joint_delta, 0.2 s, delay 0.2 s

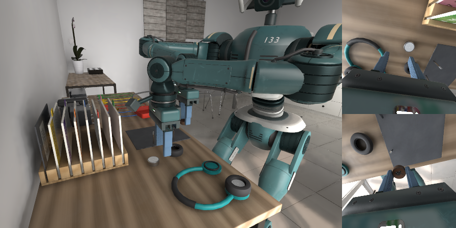R joints 96 40 -102 128 -92 80 -77, 332 -114 853, 0 1 -100, -25 -97 -1, 34. L joints 83 9 -86 71 -97 91 -135, 517 0 850, 0 0 -100, -28 -96 1, 52. Torso joints 315. Base. Camera 790 375 1105, -59 -74 -33, -78 62 2

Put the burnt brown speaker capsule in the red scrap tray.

R514727466584475511371466 L484424488400485472478500 T503 B500500500
